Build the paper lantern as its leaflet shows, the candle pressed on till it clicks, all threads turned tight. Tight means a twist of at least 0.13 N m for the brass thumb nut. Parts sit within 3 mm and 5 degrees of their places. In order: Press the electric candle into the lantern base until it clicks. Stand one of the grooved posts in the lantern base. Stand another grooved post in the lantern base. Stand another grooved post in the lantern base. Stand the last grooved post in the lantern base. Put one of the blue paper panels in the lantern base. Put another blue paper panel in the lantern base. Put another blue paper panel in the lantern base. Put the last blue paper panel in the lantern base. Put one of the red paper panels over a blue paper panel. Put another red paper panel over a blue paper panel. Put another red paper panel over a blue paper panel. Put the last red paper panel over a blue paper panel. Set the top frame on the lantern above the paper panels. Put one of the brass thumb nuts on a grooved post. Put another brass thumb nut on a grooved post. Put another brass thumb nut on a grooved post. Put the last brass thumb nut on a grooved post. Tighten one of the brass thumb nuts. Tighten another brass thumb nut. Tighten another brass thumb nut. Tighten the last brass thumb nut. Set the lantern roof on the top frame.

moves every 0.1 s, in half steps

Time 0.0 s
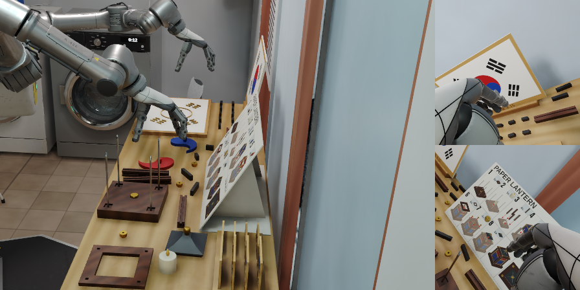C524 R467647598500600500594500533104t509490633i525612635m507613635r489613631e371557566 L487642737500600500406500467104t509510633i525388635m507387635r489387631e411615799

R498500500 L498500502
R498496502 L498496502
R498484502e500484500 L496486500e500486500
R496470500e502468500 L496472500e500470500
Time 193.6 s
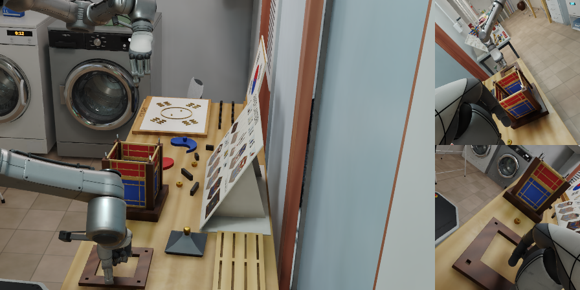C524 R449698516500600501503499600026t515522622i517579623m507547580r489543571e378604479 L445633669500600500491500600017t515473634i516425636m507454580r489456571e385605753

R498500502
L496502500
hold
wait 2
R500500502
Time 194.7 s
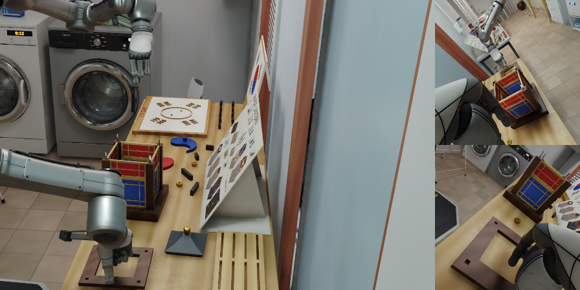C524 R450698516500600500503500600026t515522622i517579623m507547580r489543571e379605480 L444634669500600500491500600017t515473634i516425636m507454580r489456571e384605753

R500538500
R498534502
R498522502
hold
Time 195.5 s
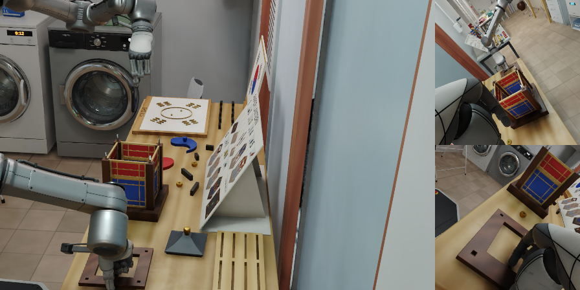C524 R450706516500600500503500600026t515522622i517579623m507547580r489543571e380609483 L444634669500600500491500600017t515473634i516425636m507454580r489456571e384605753

Rt502508500i501492500
Rt501510500i501489500
R498504500t500505499i501495498m500500499
Rt501514495i502486494m500500497r500501498
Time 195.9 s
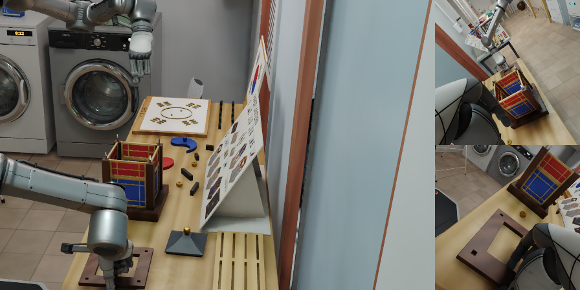C524 R450706516500600500503500600015t516529622i518572623m507547580r489543571e380609483 L444634669500600500491500600017t515473634i516425636m507454580r489456571e384605753

Rt502524490i504477488m500500496r500500497
Rt502526490i505476488r500500497
Rt502527490i505475488m500500497r500500497
Rt503528490m500500497r500500497
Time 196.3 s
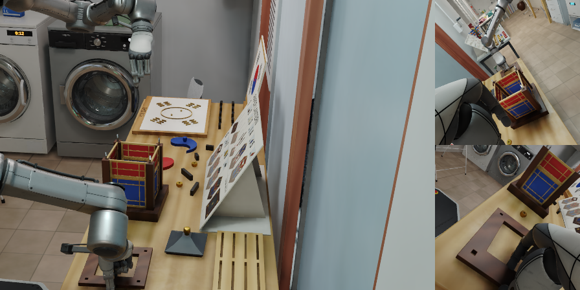C524 R450706516500600500503500600013t516530621i518570622m507547576r489544567e380609483 L444634669500600500491500600017t515473634i516425636m507454580r489456571e385605753

Rt503527490m500500497r500500497
Rt503527489i505475487m500500497r500501497
R498500500t503527489m500500497r500501497
R498494500t503526490i505476488m500500497r500501497
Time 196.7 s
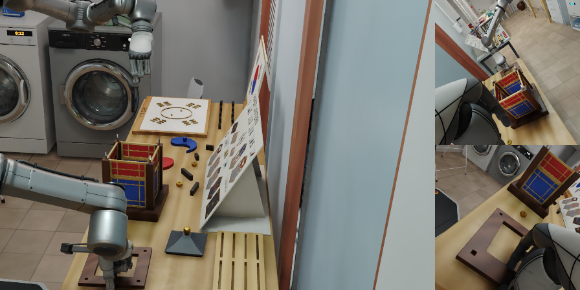C524 R450706516500600500503500600012t516531622i518570623m507548571r489545563e380609483 L444634669500600500491500600017t515473634i516425636m507454580r489456571e384605753

R498484498t502526490m500500497
R498470498t502525490m500501497r500501498
R498456504t502525490
R499432516t502525491i504477489r500501499e493456474
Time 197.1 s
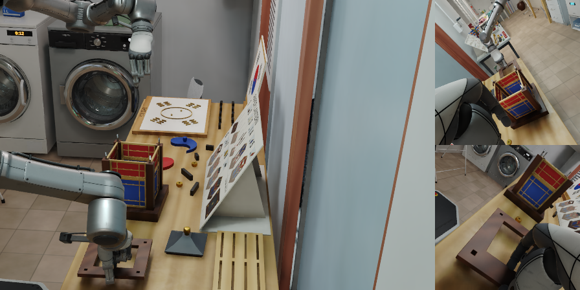C524 R450698517500600500503500600013t516530622i518570623m507548568r489546561e378605480 L444634669500600500491500600017t515473634i516425636m507454580r489456571e384605753

R500414532t502525491e495448472
R498410550502502500500t502525491e497448476
R497412564t502524491
R497414570502502500500t503523491i491480489
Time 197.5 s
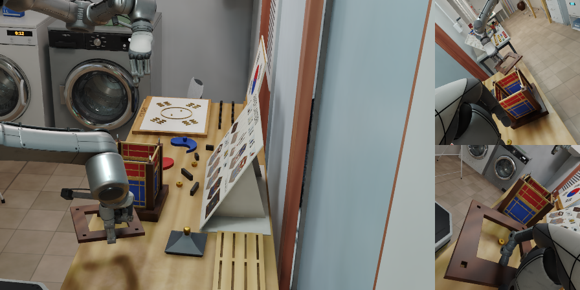C524 R449678529501600500504500600011t517531622i531568623m507549568r489546560e377594474 L444634669500600500491500600017t515473634i516425636m507454580r489456571e384605753

R499416570t504522491
R499416568502502502500t504522492
R499416570t504522492i502480490
R498422576502502500500e526466505
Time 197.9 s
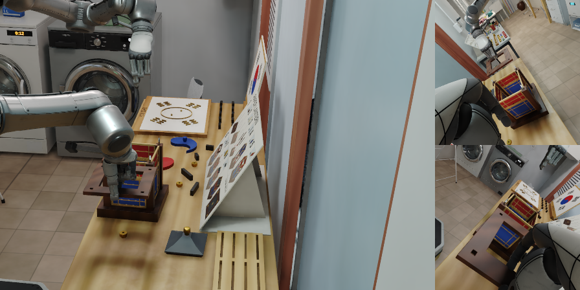C524 R449659544500600500505500600013t516531622i518570623m507549568r489546560e380586473 L444634669500600500491500600017t515473634i516425636m507454580r489456571e385605753

R498432582502504500500e533472510
R499450594e539492520
R497468602502502500500e546510530
R497490608502502500500
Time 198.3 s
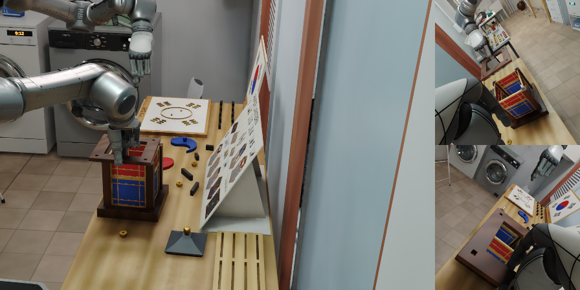C524 R449649562500600500508500600013t516531622i518570623m507549568r489546560e388583478 L444634669500600500491500600017t515473634i516425636m507454580r489456571e385605753

R497506610502504500500
R499514608
R499518600502502498500
R498526572
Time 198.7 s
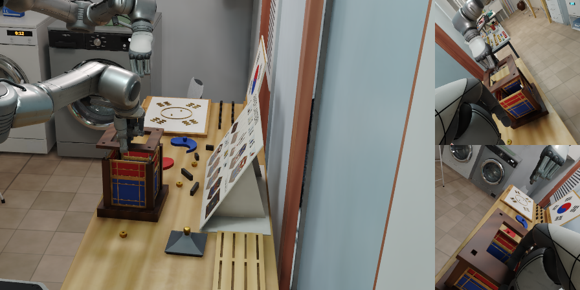C524 R448652588500600500510500600013t516531622i518570623m507549568r489546560e399592489 L445634669500600500491500600017t515473634i516425636m507454580r489456571e385605753

R498530540502502498500
R497520516
hold
R498502498
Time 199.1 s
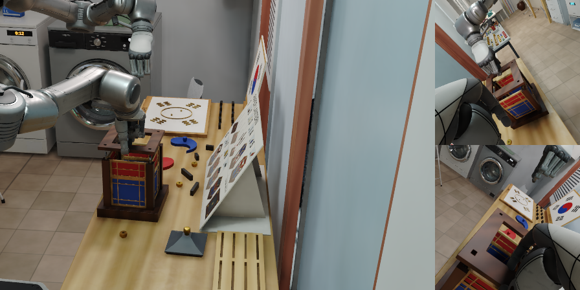C524 R448656591500600500511500599013t516531622i518570623m507549568r489546560e401596493 L444634669500600500491500600017t515473634i516425636m507454580r489456571e385605753

R498502498
hold
hold
hold
R498502498
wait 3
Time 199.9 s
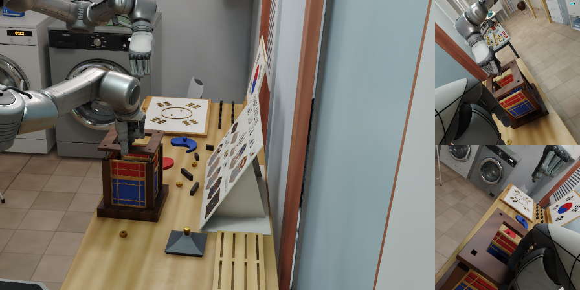C524 R448656591500600501511499599013t516531622i518570623m507549568r489546560e401596493 L444634669500600500491500600017t515473634i516425636m507454580r489456571e385605753

R498506498
R498512498500502498500
R498514500
R498512500
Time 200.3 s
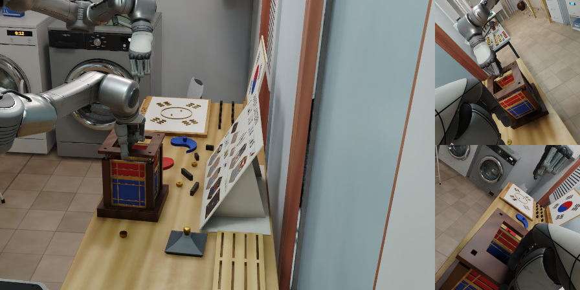C524 R448658591501600500511500599013t516531622i518570623m507549568r489546560e400598493 L444634669500600500491500600017t515473634i516425636m507454580r489456571e385605753

R498510500
R498508500
hold
R498502498
hold
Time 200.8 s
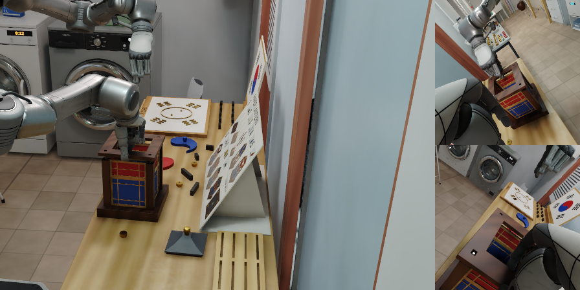C524 R448660591501600500512499599013t516531622i518571623m507549568r489546560e400598493 L444634669500600500491500600017t515473634i516425636m507454580r489456571e385605753

hold
R498508500
R498516500502500498500
R498518500
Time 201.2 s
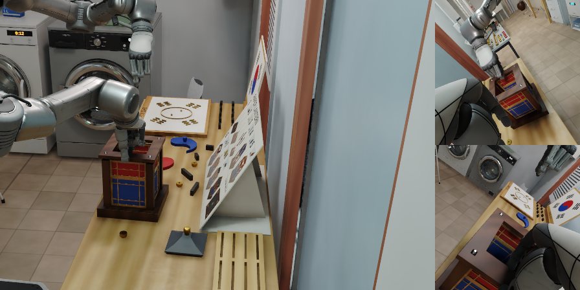C524 R448662591502600501512499599013t516531622i518570623m507549568r489546560e400600493 L445634669500600500491500600017t515473634i516425636m507454580r489456571e385605753

R498516500
R498510500
hold
hold
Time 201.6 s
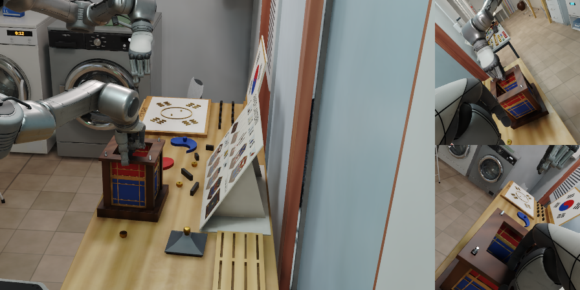C524 R449663591502600501511499599013t516531622i518570623m507549568r489546560e399601493 L444634669500600500491500600017t515473634i516425636m507454580r489456571e385605753

Rt502512497i502489496 L508516492500502500500t500498501i500503500
Rt500501500i500499500 L519534481500504500500t500495500i500506499m500499500
Rt500499500i500501500 L532554466500504500500t500500501i500501500
L542570456500506500500t500501500i499500500
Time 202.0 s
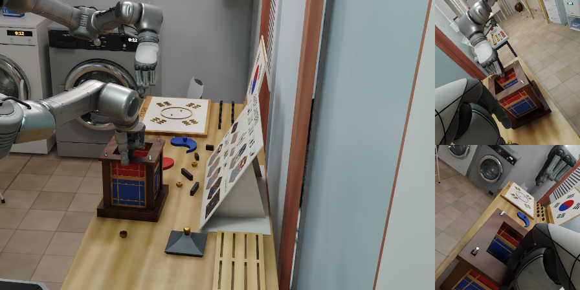C524 R448663591502600501512499599016t516529622i518572623m507549568r489546560e399601493 L450643664500600500494500600014t515470634i517428635m507453580r489456571e389609748

Rt500499500 L546578452500506498500t500501500i500499500
R498498498i500501500 L548580450500506498500
R498482500t499495500i499504500m500500501r500500501 L548582450500506498500
R498464498t499493500i499508500m500499506r500498505 L548580450500506498500
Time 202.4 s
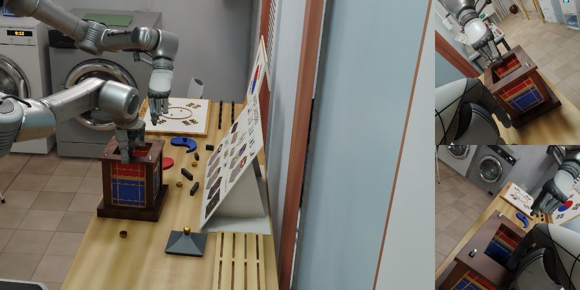C524 R449661591502600501512499599020t516526622i517575623m507548569r489546561e399600493 L461660653499600500499500600014t515471634i517428635m507453580r489456571e397619735

R501440486500502500500t499494500r500497507 L548580452500506498500
R507422470500506500500i500503500m500500506r500498507 L550582452500506496500
R512422449500508502500m500500506r500499506 L548582450500506496500
R519430433498512502500m500499506r500500504 L548582450500508496500
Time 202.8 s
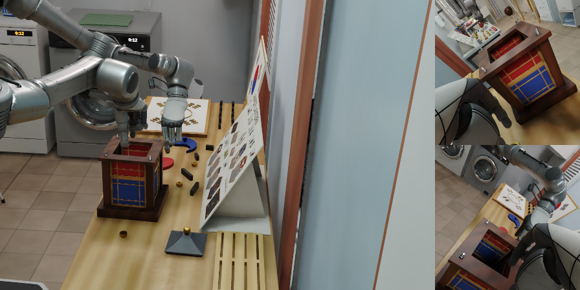C524 R451645583502600501517499599026t515521622i517580623m507547577r489543570e398590487 L473678642499600500505500600014t515471634i517428635m507453580r489456571e406625720

R520434427498514502500 L546582454500506496500
R521438429500512502500 L540580460500504498500
R515450443500510502500e481450475 L523568475
R510466463e489462485 L508550492502502496500
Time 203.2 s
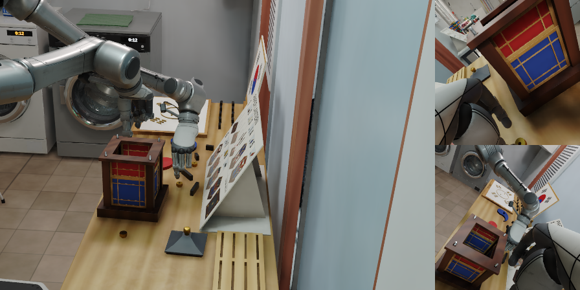C524 R456632569501600501525499597026t515521622i517580623m507547580r489543571e393578480 L480694635499600500508500600014t515471634i517428635m507453580r489456571e412628704

R503484484498502502500e498486496 L502526500
hold
hold
R498502500
L498502502
